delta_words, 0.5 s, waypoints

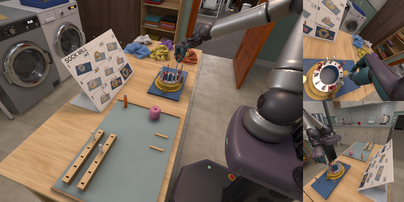R 188 458 867, -3 100 5, -58 -6 81, 0, tips 15 39 124, 16 53 125, 6 45 63, -10 42 56, -22 42 51. Base. Camera 624, 5 67 74, 100 -7 0

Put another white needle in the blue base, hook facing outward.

R down 6 away 1 tipnear 1 ccw 1t501508498i501492497m500500500r500500500l501499501 B500500500
